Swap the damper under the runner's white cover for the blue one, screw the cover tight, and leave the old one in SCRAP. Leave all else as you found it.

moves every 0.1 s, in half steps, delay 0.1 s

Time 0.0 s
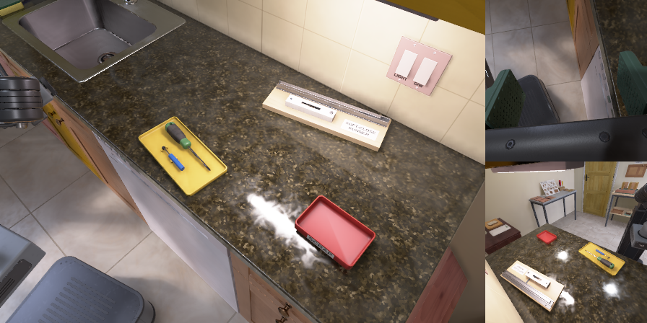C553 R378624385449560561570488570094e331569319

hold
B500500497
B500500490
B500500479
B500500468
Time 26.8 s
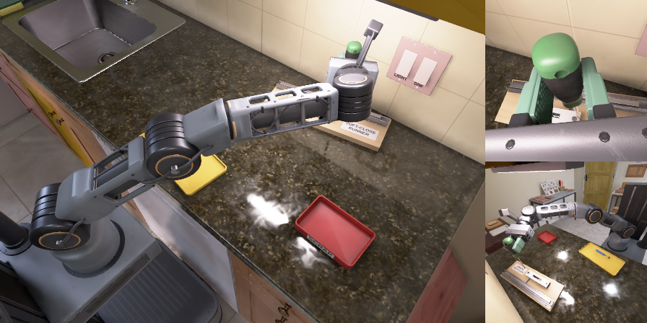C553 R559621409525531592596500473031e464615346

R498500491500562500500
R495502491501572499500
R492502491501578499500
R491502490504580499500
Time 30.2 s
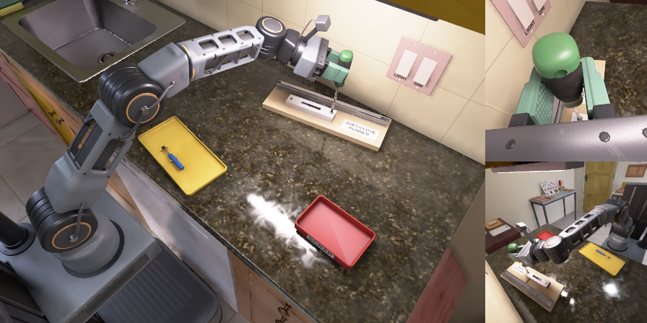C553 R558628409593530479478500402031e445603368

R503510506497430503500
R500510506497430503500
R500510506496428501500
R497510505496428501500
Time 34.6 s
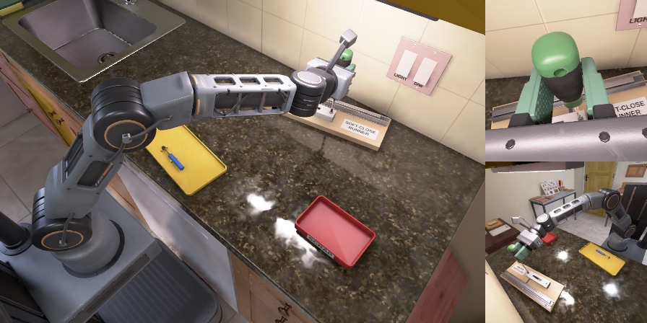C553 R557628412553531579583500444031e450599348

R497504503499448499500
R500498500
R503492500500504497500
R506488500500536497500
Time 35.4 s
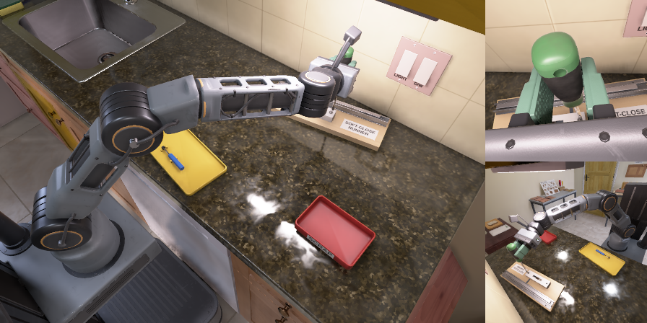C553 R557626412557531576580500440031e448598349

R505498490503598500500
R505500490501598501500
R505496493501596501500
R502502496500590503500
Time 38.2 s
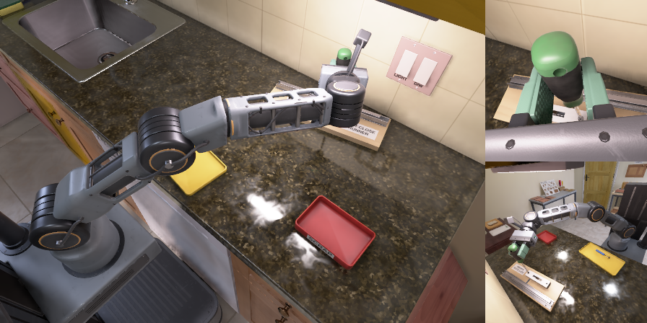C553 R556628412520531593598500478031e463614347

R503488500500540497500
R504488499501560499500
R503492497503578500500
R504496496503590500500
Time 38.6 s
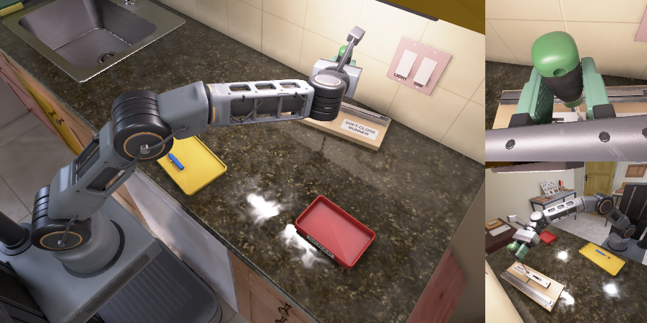C553 R557626412552531580584499445031e448598349

R503500492500596500500
R503502492501598501500
R505500493501598501500
R505500493500596503500
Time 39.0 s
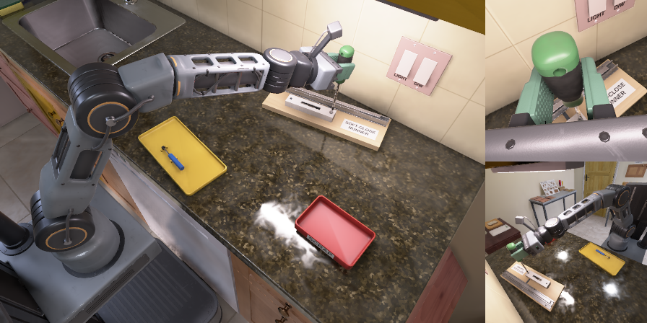C553 R558626410592530525527500404031e440595358

R500502494501588501500
R499502496501578501500
R497504497501556501500
R499508499500532500500
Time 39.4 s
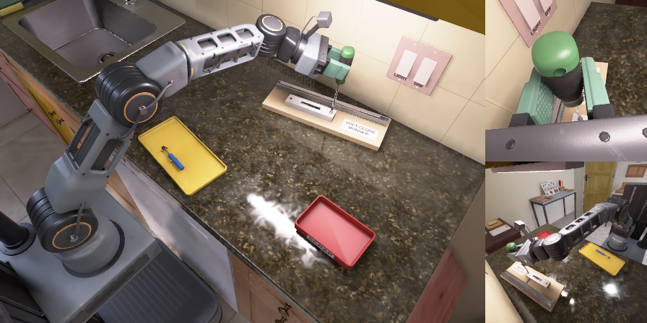C553 R558626409589532467466499406031e448611373

R500508500500510497500
R501510501501492499500
R501508501500470500500
R503506503500452500500
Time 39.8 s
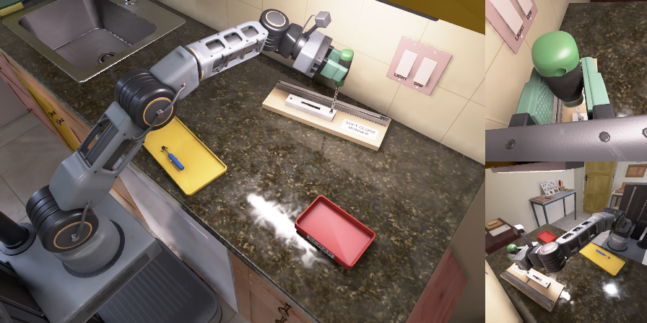C553 R558628409587531462461499408031e449612374

R501506504499440501500
R503506506499432501500
R501506507497428503500
R501508507497428503500
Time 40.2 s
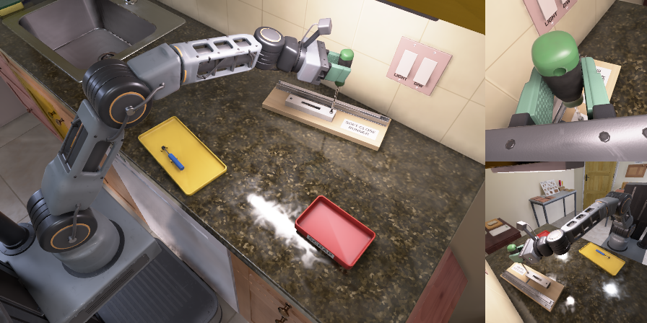C553 R558628410595531503503500400031e442598362

R500508506497428500500
R497508505497428500500
R497508505497430500500
R496508504496430498500
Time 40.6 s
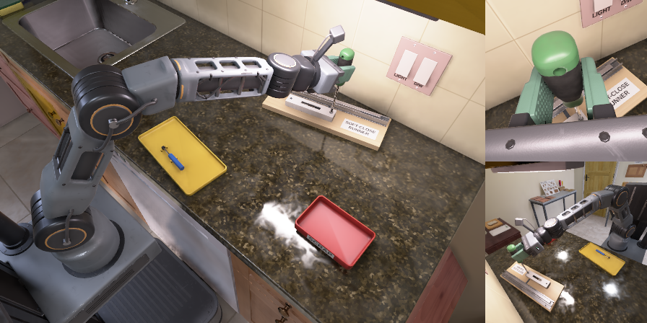C553 R558628411576531557560500420031e444595351

R496506504496430498500
R496506504497432500500
R497506503499438499500
R497504503499448499500
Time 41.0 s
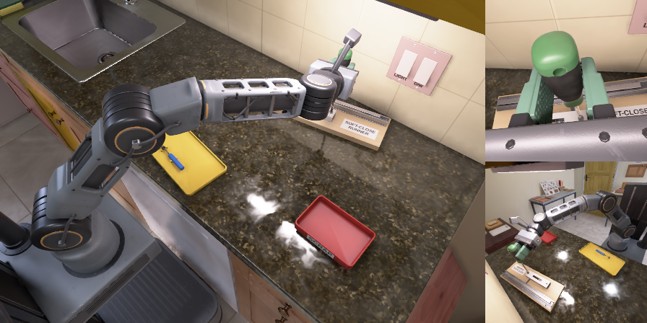C553 R556628412538532587592500460031e457607348

R499498501
R501492501500504497500
R503488500500536497500
R506488500501558499500
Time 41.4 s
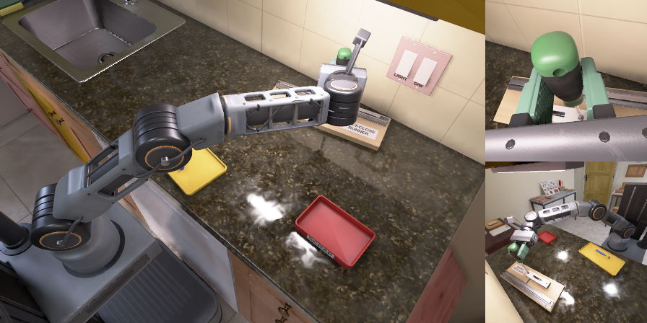C553 R556628412525532591596500473030e461611347

R504492499501576499500
R506496495501590499500
R503498492501596499500
R503500492503598500500
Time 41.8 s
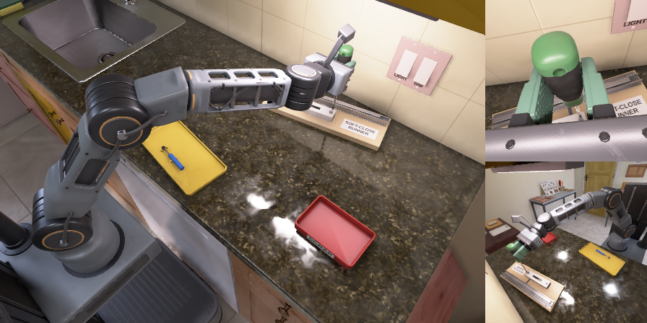C553 R557626412569531565568499427030e444595350

R506500492501598501500
R505498493501598501500
R502502493500590503500
R500500497501578501500
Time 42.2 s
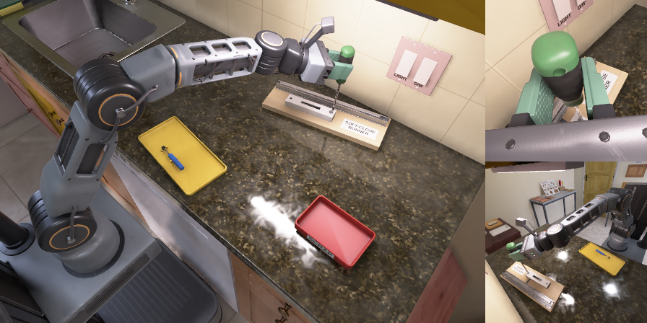C553 R558626410595531494493499400030e443601366

R497502497501558501500
R497508497500536500500
R500508497
R501510501500494500500
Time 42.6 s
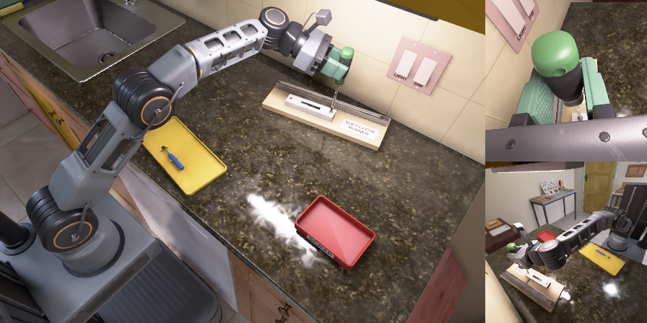C553 R558627409586532459457499410030e450614375

R503508503500472500500
R504510504500452500500
R504510504500438500500
R503512506499432501500
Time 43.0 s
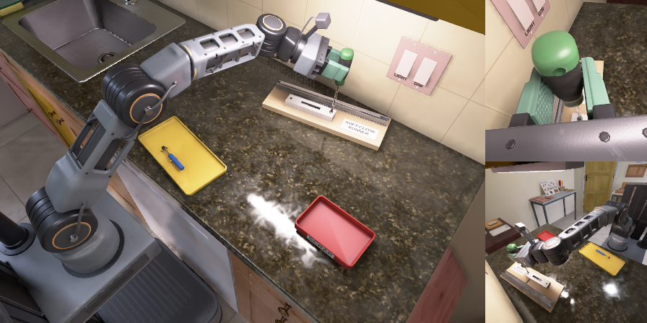C553 R558627409592531477476499403031e445605369

R503510506497430503500
R500506506497428503500
R497506505496428501500
R497506505496428501500
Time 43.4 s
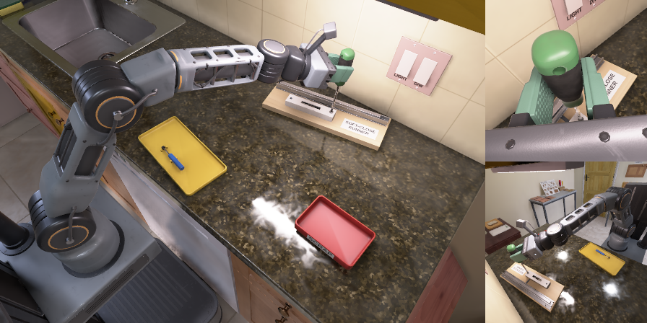C553 R558628411591531527528501404030e441595356

R496506504496428498500
R494506503496430498500
R494506503496430498500
R494506503496430498500
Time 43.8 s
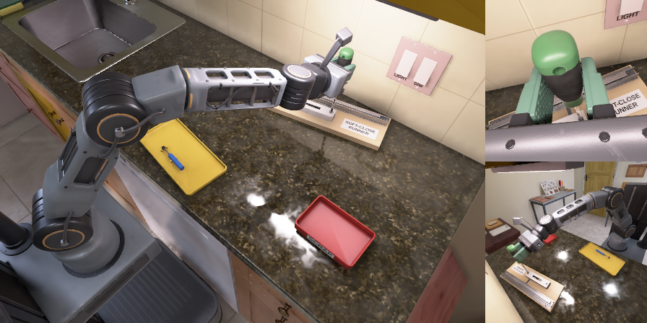C553 R557628412559531574578500437030e450599349

R496504501497438497500
R496504501499446499500
R497504500499466499500
R500504500499486499500
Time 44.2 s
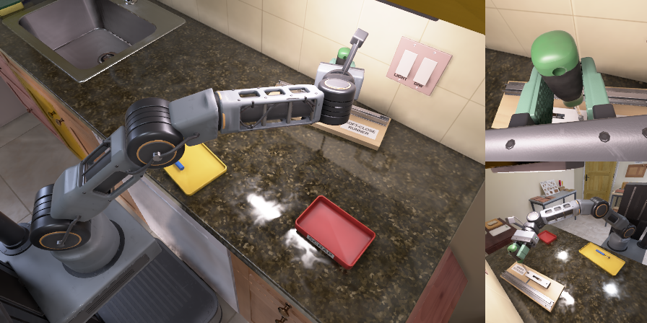C553 R556628412522532592597500476030e462613347

hold
hold
R500498500500508500500
R500492500499520499500
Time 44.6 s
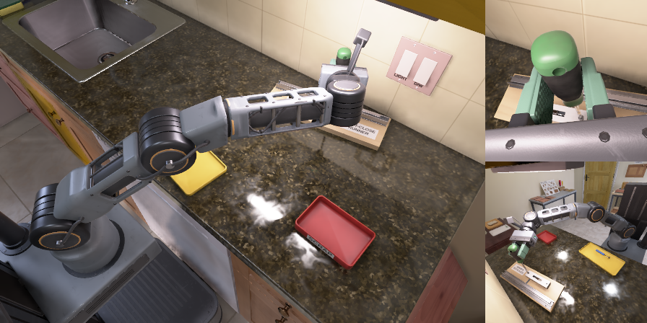C553 R556628412521532593598500478030e462612347

R501488501500540497500
R504488499501560499500
R504492496503578500500
R504496496501590499500
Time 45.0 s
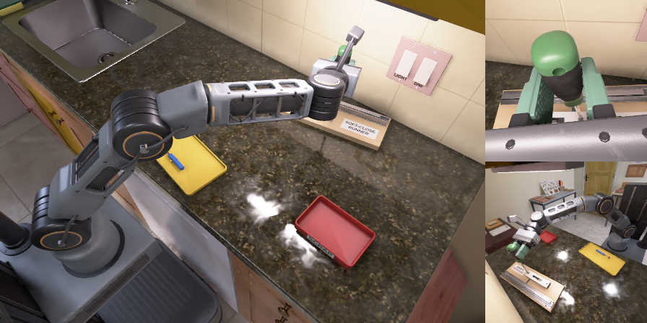C553 R556626412546531583588499452030e452601348

R503500495501596499500
R505500493501598501500
R505502493503598503500
R505498493501596501500
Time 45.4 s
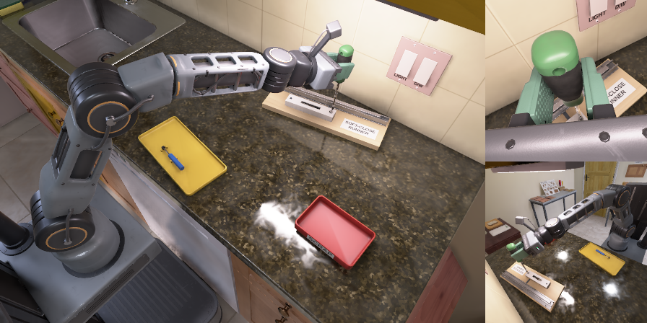C553 R558626411589531534536499407030e440594355

R502500496501586501500
R500502497501576501500
R497504497501556501500
R499508499500534500500
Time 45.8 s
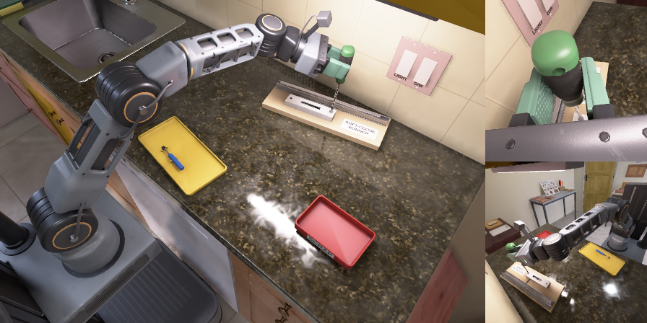C553 R558626410591532472471499404030e446607371

R500508497
R501512501500494500500
R501508501500472500500
R501506501500452500500
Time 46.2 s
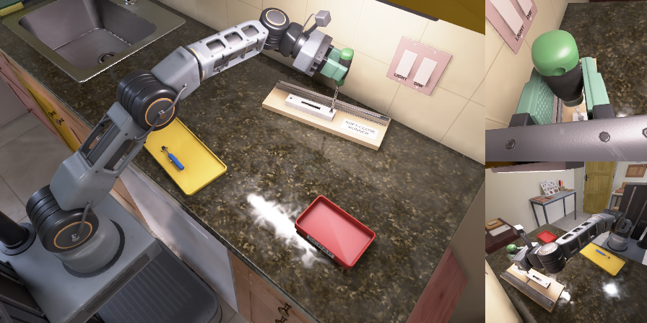C553 R558628410588531464462499407030e448610372

R503506503499438501500
R501506504499432501500
R501506504499430501500
R501508507497428503500
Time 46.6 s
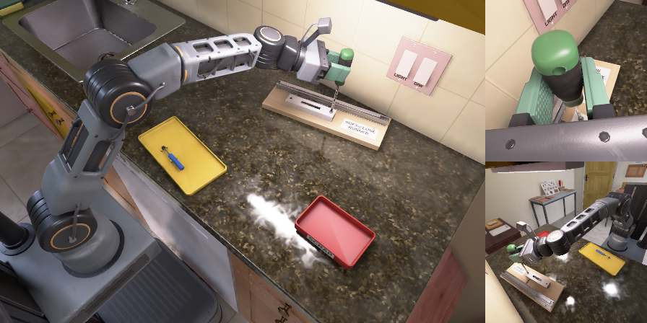C553 R558628410595531508508500400030e441596359

R500508506496428501500
R497508505497430500500
R497508505497430500500
R496508504496428498500
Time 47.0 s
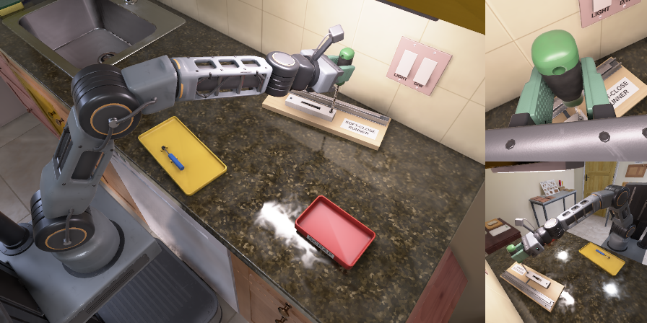C553 R558628412581531550553500415030e442594352

R496506504496428498500
R497506503497430500500
R497506503499438499500
R497504503499448499500
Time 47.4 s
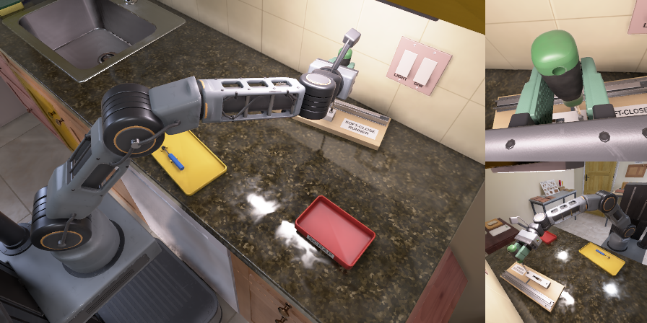C553 R556628412538532587591501460030e457606348

R499498501
R500492500500502497500
R500488500500532497500
R503488500500556497500
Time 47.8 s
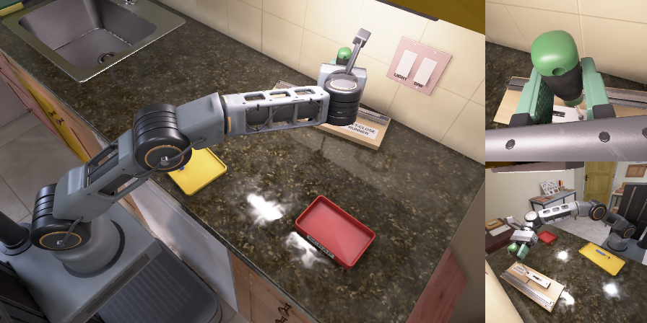C553 R556628412525532591596500473030e460610347

R504492499501574499500
R504496496503588497500
R505498493501596499500
R505500493501598501500
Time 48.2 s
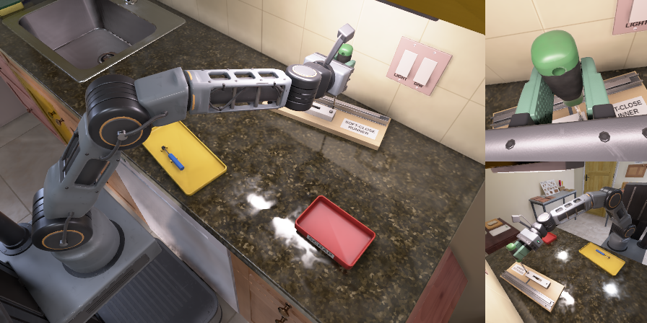C553 R557626412569530566570499428030e444595350

R506500492503598503500
R506498495501596501500
R502500496500588503500
R500500497501578501500
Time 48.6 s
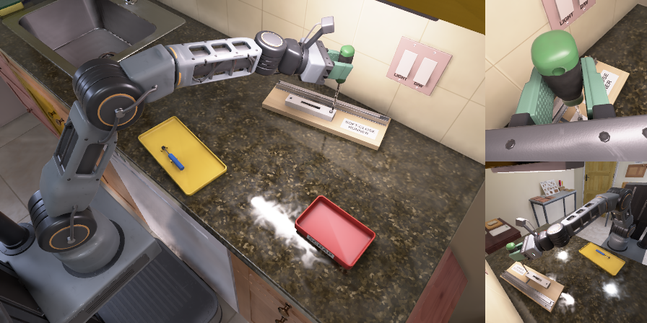C553 R558626410595531495496499400030e443601366

R499504496501560499500
R499508499500540500500
R500508500
R500510500501498499500
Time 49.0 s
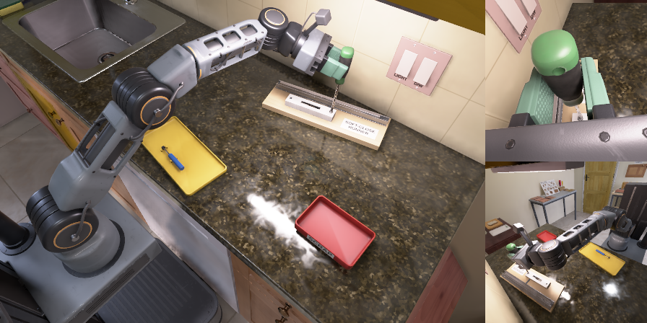C553 R558627409586532461459499409030e449614375

R501508501501476499500
R503506500497456500500
R504506502499442501500
R503506503499434501500
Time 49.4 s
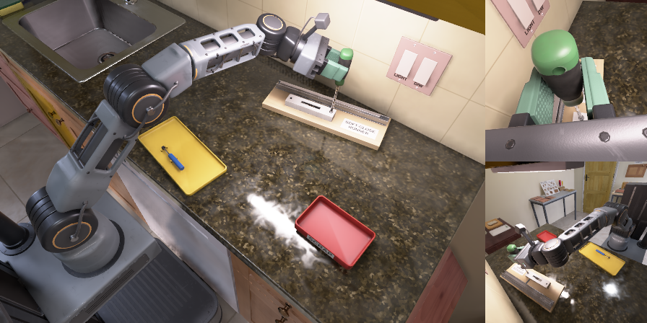C553 R558628410592531475474500403030e446606370

R501506504497430500500
R500506506496428501500
R500506506496428501500
R500506506497430500500
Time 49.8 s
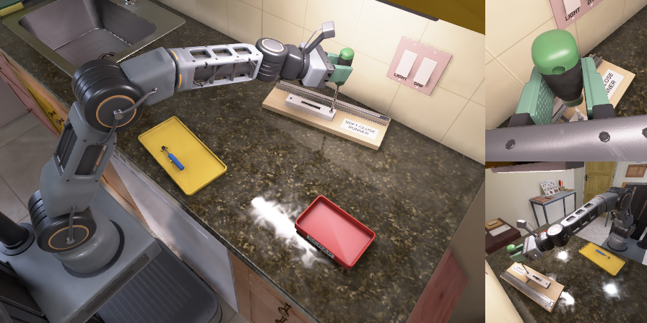C553 R558628411592531525526500403030e440595357

R497506505497430500500
R496506504496428498500
R496506504496430498500
R497506503496432498500
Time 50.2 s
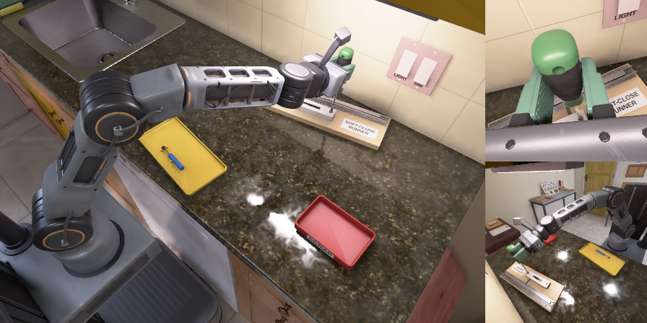C553 R557628412566531569572500431030e446596350

R497506503497436500500
R497504503499442499500
R499504501500460497500
R501504501500484497500
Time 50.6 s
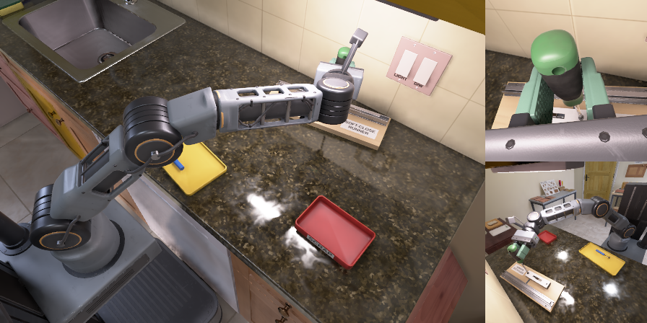C553 R556628413527532591596500472030e460610348

hold
hold
hold
R501498501500508500500
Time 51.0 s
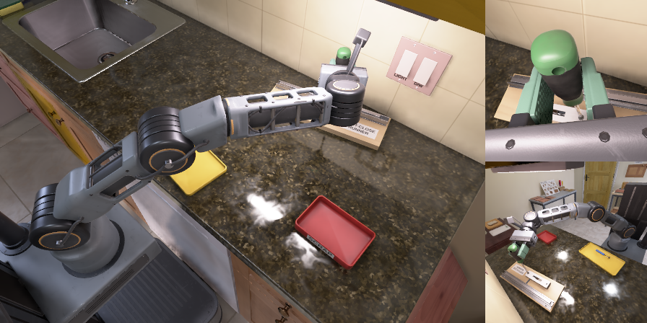C553 R556628412520532593598500479030e463614348

R501492501500518500500
R501488501500538497500
R503488500501560499500
R503492497501580499500
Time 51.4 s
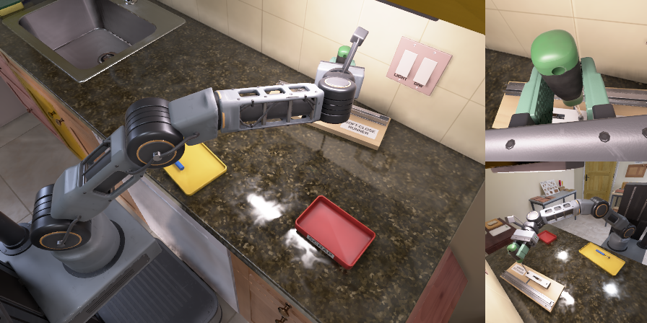C553 R556627413534532588593499464030e457606348

R504496496501592499500
R505498493501596499500
R505500493501598501500
R505502493501598501500
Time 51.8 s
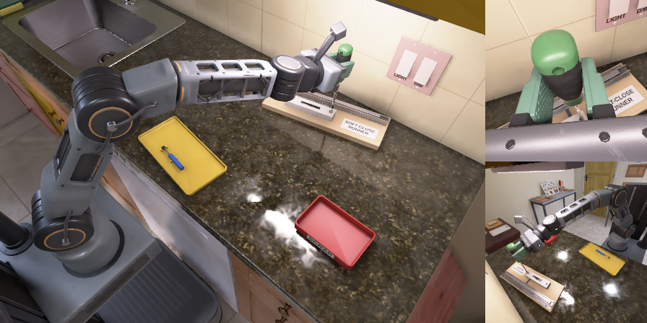C553 R557626411586530542544499410030e440594355

R504500496501596501500
R504500496501588501500
R502500496501576501500
R497502497500554500500
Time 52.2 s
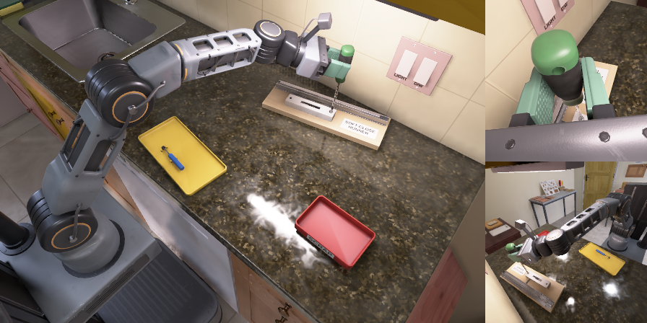C553 R558626410592532479478499403030e446607371

R497508500500534500500
R500510500501514499500
R501512501500494500500
R501506501500472500500
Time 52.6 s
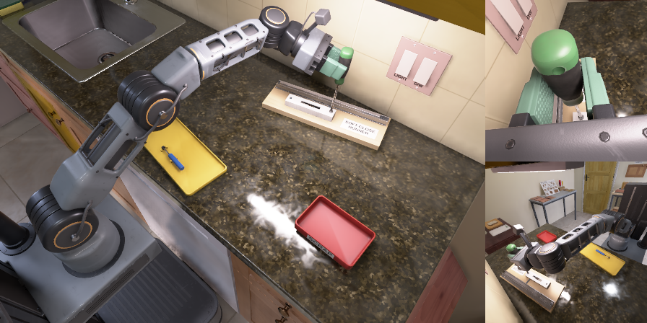C553 R558628410586531460458499409030e449613375

R503506500500452500500
R504506502500438500500
R503506503499432501500
R503508506497430500500
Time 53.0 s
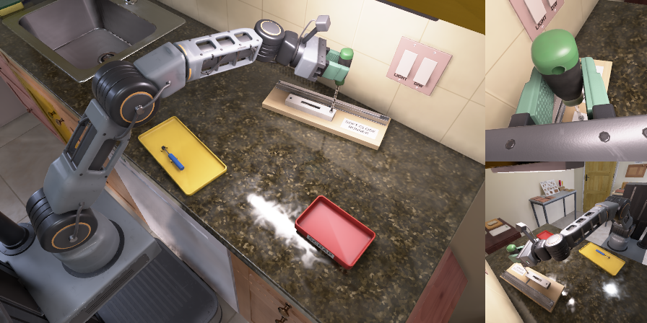C553 R558628410595531489489500401030e443601366

R503508506497430500500
R500508506496430501500
R500508506496428501500
R498508504497428500500
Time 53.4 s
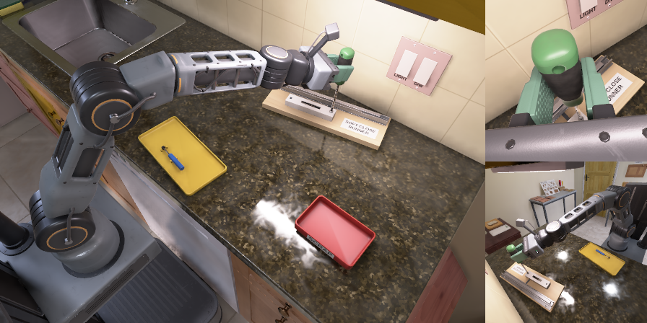C553 R558628412587531539541500409030e441594354

R496508504497428500500
R496506504496430498500
R497506503497432497500
R497506503499438499500
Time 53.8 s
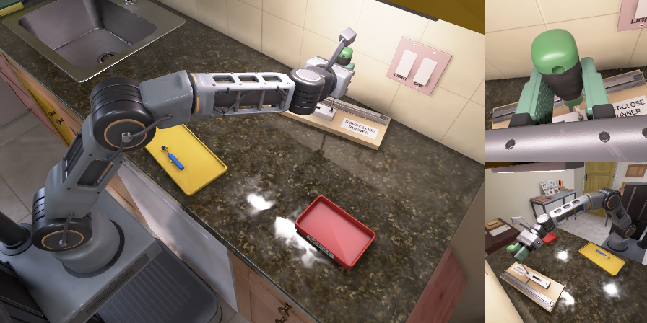C553 R556628413549531581586500448030e453602348

R497504503499446499500
R499500501
R499492499500502497500
R500488500500532497500
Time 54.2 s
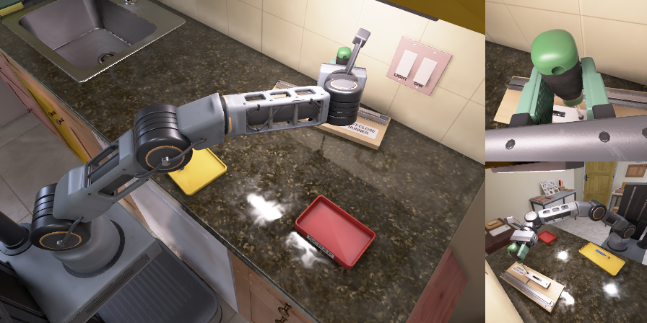C553 R556628413523532592597500476030e462612348

R503488500499556499500
R504492499501576499500
R506494497503590497500
R506498495501596499500
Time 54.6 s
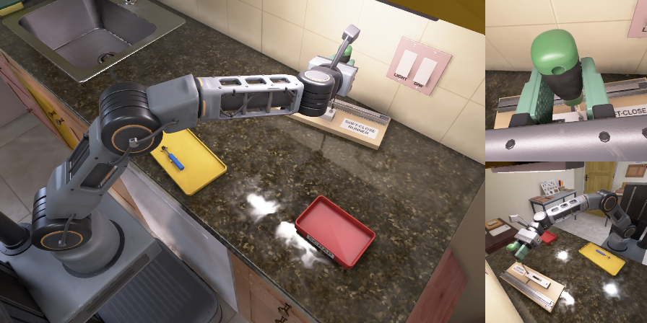C553 R556626412563530572576499434030e444595350

R505500493501596501500
R505500493503598503500
R506498495501598501500
R503502495500590503500
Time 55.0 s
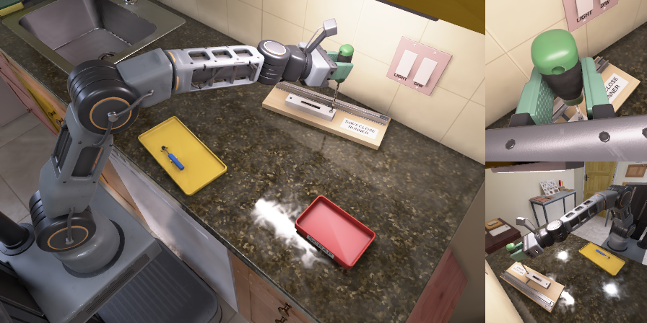C553 R557626411593531520522500402030e440595358

R502500496501578501500
R499502496501560499500
R499506499500538500500
R500508500500518500500
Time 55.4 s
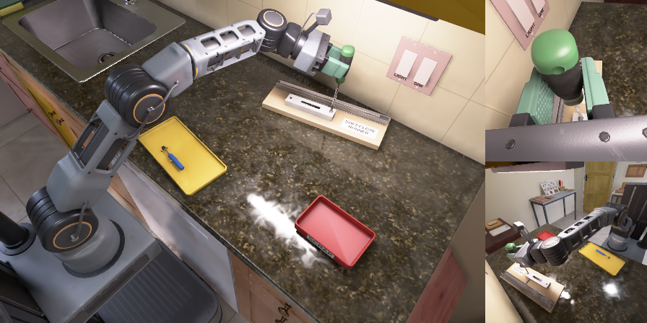C553 R558626410589532466464499407030e448610373

R500510500501498499500
R501510501500476497500
R501506501499456501500
R504506502499442501500
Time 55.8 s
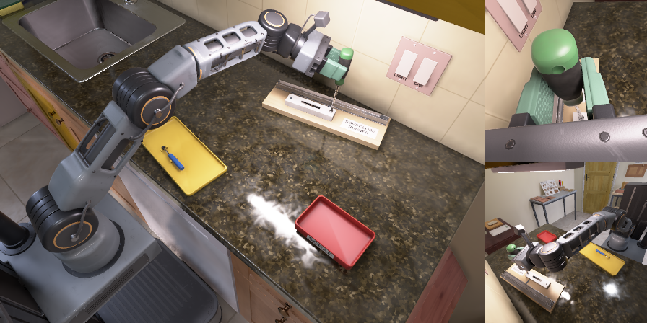C553 R558628410591530470469500405030e446606370

R503506503499432501500
R503506503499430501500
R501506504496430501500
R500508506496428501500
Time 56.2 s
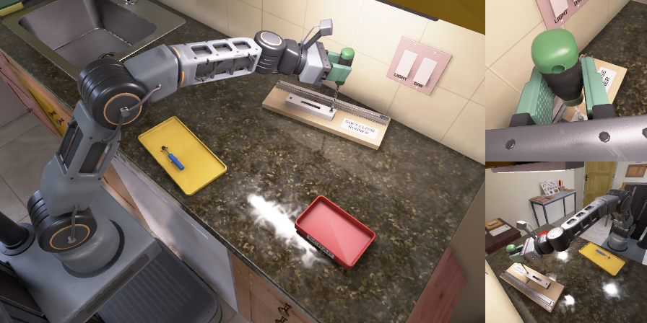C553 R558628411594531512512500401030e441596360

R498508504496428501500
R496508504496428498500
R496508504496428498500
R496506504496430498500
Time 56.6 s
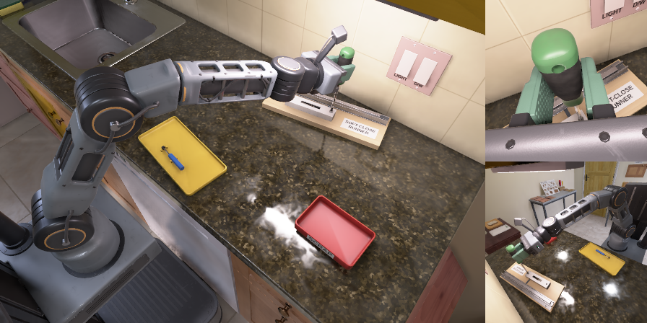C553 R557628412575531559562500421030e443595351

R497506503496432498500
R497506503496436498500
R497504503499442499500
R497504500499460499500
